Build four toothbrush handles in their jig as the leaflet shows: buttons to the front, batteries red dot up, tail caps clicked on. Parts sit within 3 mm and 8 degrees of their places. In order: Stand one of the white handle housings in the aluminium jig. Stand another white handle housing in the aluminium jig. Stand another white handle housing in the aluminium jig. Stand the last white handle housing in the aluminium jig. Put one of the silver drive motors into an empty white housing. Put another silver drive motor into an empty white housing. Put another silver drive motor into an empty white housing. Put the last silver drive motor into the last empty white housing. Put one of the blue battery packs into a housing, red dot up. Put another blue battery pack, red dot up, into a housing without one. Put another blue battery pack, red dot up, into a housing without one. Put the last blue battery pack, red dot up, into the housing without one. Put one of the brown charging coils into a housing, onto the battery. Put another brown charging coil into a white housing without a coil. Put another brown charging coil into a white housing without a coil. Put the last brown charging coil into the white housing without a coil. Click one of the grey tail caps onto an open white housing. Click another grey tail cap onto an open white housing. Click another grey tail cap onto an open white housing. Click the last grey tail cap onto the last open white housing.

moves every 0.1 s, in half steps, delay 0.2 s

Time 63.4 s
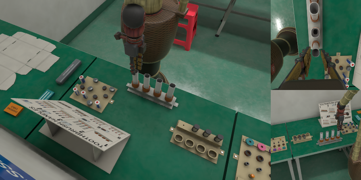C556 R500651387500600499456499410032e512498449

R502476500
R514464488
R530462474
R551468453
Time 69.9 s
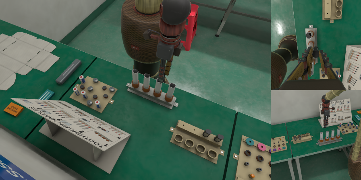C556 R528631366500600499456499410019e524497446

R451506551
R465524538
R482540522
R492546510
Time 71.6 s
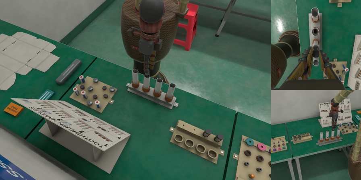C556 R515640379500600500457500410019e518495451

R500504502
R500504504
R498506504
R498508504
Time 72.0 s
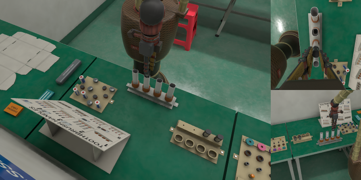C556 R515642379500600500456500410019e518496450

R498508502
R500508502
R500508504
R500508504
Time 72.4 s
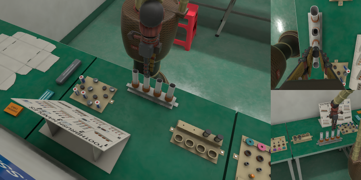C556 R515644379500600500456500410019e518497449

R500508504498500500500
R500508502
R498508504
R498506502
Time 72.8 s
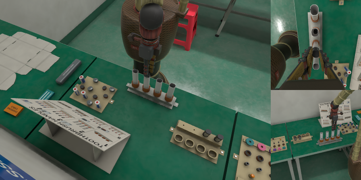C556 R515647379500600500456500410019e518498447

R498506502
R500508502
R500508504
R500506504500500500512
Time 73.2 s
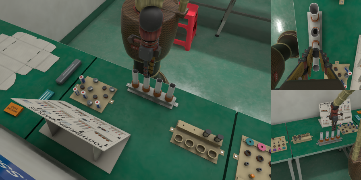C556 R515649379500600500456500410019e518499446

hold
hold
hold
hold
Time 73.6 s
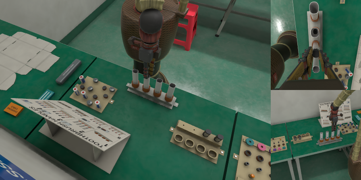C556 R515651379500600500456500410019e518500445

hold
hold
hold
hold
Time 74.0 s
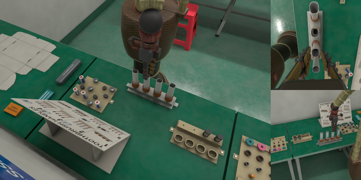C556 R515651379500600500456500410032e518500445

hold
R500488502
R502478500
R514464488
R528460474
R549466455
R565480441
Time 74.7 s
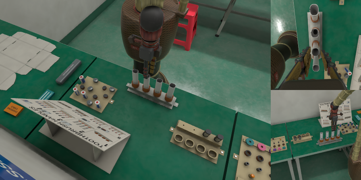C556 R516648378500600500456500410032e518499447

R575492429
R577500427
R577506427
R577508427
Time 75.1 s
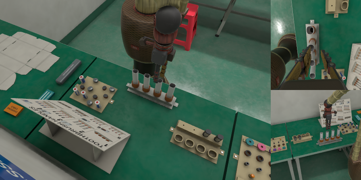C556 R528643366500600500456500410032e524500441

R579512429
R579514427498502500500
R579516427
R577516427
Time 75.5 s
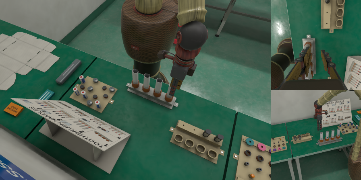C556 R545645351499600500456500410032e531508430

R577518429498500498500
R577520429
R575526429
R573530431
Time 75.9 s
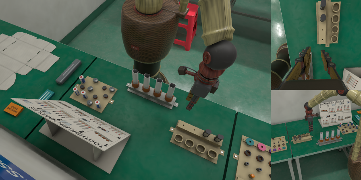C556 R561649335499600501455500411032e540519418

R567538437
R557544447
R537548465
R520546482
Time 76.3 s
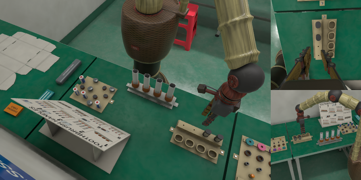C556 R576656321499600501455500411032e549534408

R506534496
R500520502
hold
R498502504
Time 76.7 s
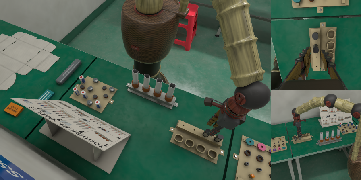C556 R582666315499600501455500411032e552544403

hold
hold
R498502502
R498508504
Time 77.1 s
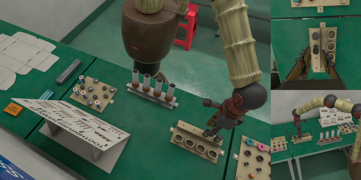C556 R582667315500600500455500411032e552545402

R498518504
R500520504500502498500
R500518502
R498510502
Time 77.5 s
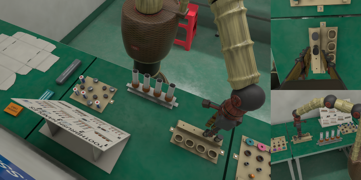C556 R582670315500600500455500411032e553546402

hold
hold
hold
R500496504500498500477
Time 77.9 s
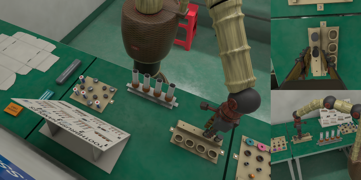C556 R582673315500600500454500411032e552548401

hold
R500496502
hold
hold
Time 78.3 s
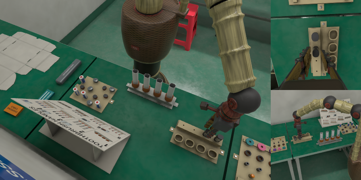C556 R582673315500600500455501411031e553548401

hold
hold
hold
hold
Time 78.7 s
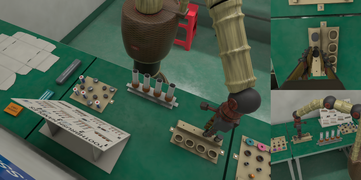C556 R582673315500600500455501411020e553548401

hold
R500486504
R500472504
R498450504
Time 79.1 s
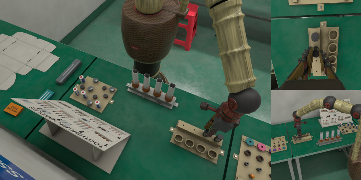C556 R582673315500600500455500411019e553548401

R494432508
R482420522
R465418540
R447422559
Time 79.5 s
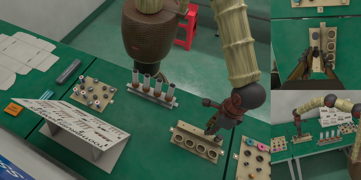C556 R581663316501600500455500411019e551539405

R437426569
R431436577
R429442579
R429448581502500502500
